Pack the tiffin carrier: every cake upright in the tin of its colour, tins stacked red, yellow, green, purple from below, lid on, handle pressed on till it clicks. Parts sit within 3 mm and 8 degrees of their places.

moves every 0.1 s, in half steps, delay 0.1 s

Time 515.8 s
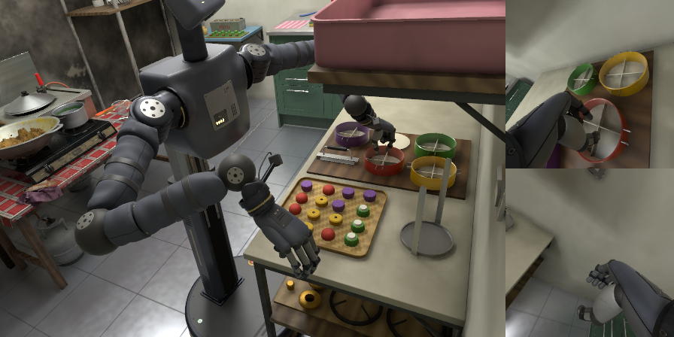C533 R504649381500600500580500440047t515516624i521578625m504579625r488579622l472581609e407622387 L596687535499600500404499471013t515473625i515434626m506456574r490460566l479461560e556612603

hold
L500500500
L503500501
L511500513
L519500524500502500500
L520500528
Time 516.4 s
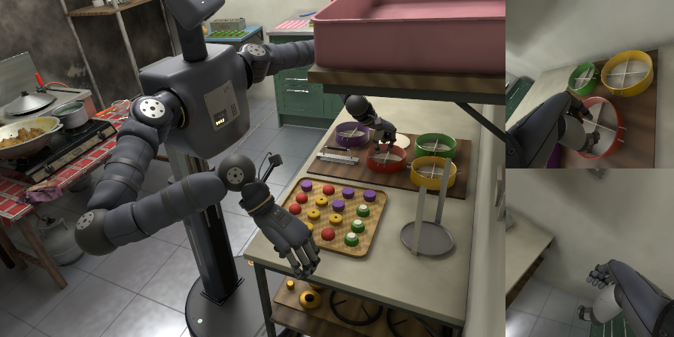C533 R504649381500600500580500440047t515516624i521578625m504579625r488579622l472581609e407622387 L598687537500600500404500471013t515473625i515434626m506456574r490460566l479461560e555611605

L519498524501502497500
L512498514501502497500
hold
hold
L499518498
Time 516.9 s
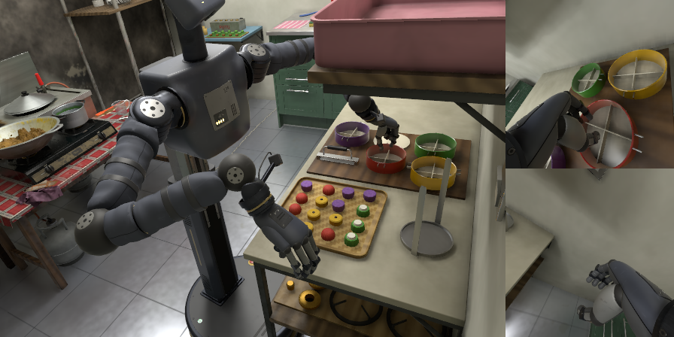C533 R504649381500600500580500440047t515516624i521578625m504579625r488579622l472581609e407622387 L601687541501600500404501472013t515473625i515434626m506456574r490460566l479461560e553610607

L500538500
L500552500499500503500
L500552500e509510487
L498546501
L500534500
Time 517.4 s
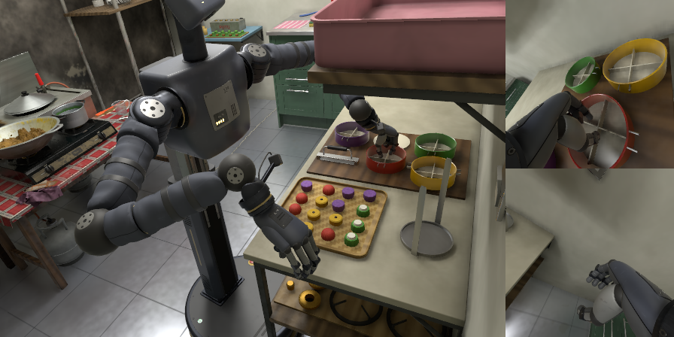C533 R504649381500600500580500440047t515516624i521578625m504579625r488579622l472581609e407622387 L601699541499600500404499472013t515473625i515434626m506456574r490460566l479461560e555614603

L500520500
hold
hold
hold
Lt500493500i500505500
hold
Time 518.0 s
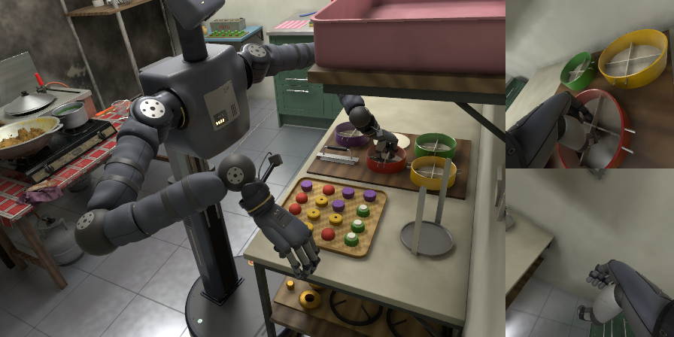C533 R504649381500600500580500440047t515516624i521578625m504579625r488579622l472581609e407622387 L601702541500600500404500472012t515472625i515434626m506456574r490460566l479461560e556615603

Lt500493500i500506500
Lt500499499i501506500
Li501506500
Li501506500
Li501506500
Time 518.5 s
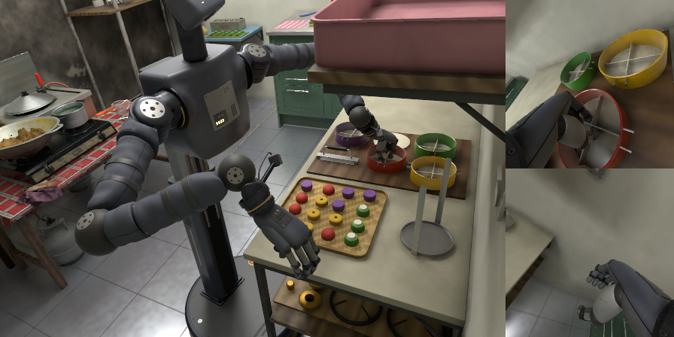C533 R504649381500600500580500440047t515516624i521578625m504579625r488579622l472581609e407622387 L601702541500600500404500472003t515468624i516444626m506456574r490460566l479461560e556615603

Lt500499500i500503499
L498502501t501493498i501506497m500500499r500500499l500500499
Lt501487496i502510495m500500497r500500497l500500497
Li502511496l501500497
Lm500500497r500500497
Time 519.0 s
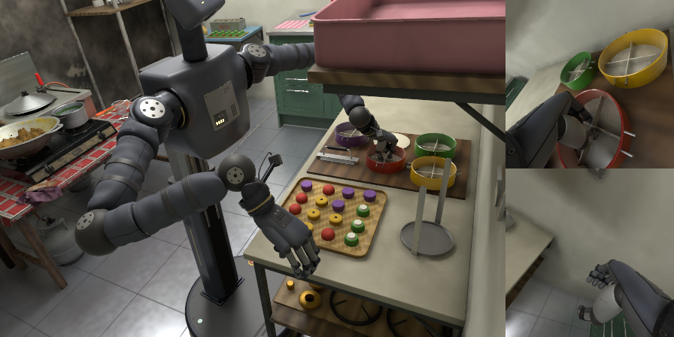C533 R504649381500600500580500440047t515516624i521578625m504579625r488579622l472581609e407622387 L601702541500600500404500472000t516466624i517446625m506456572r490460563l479461558e556615603

Lm500500497r500500497l501499498
Lt501488497m500500497l500500498
L500492500i502510496m500500497r500500497l500500498
L500480500m500500497r499500497l500500498
L502472499t501488496i502511495m500500497l500499498
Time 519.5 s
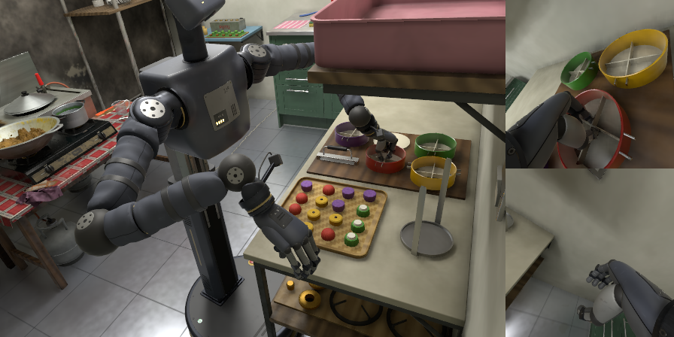C533 R504649381500600500580500440047t515516624i521578625m504579625r488579622l472581609e407622387 L601699541500600500404500472000t515466624i517446625m506456567r490460559l479460554e555614603

L500472500i501512495m500500497r500499497l500499498
L500476500t501488496m500500497r500499498l500499498
hold
hold
Lt502488496m500499499r500499499l500499499
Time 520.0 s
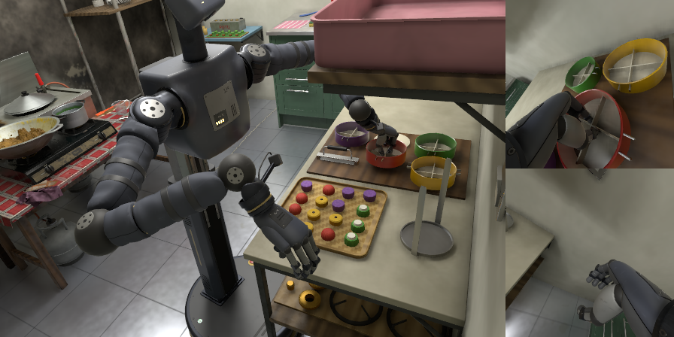C533 R504649381500600500580500440047t515516624i521578625m504579625r488579622l472581609e407622387 L601696541500600500404500472000t515466624i516446625m506455563r490458556l478458551e555613604

hold
hold
Le494512505
Le488524508
Le487526509
Le488522508
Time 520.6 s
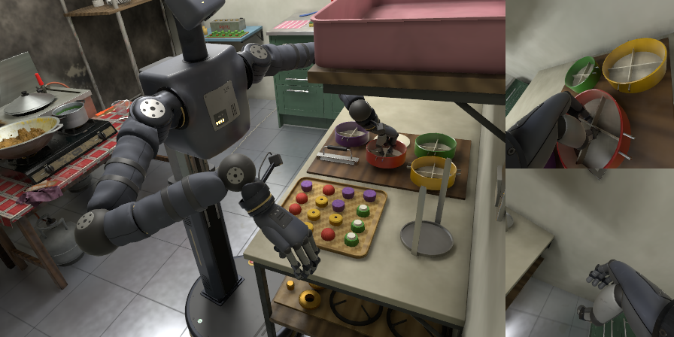C533 R504649381500600500580500440047t515516624i521578625m504579625r488579622l472581609e407622387 L601696541499600500404499472000t515466624i516446625m506455563r490458556l478458551e553617606

Le487526506
Le486528507
Le486526507
Le485530505
Le482534504
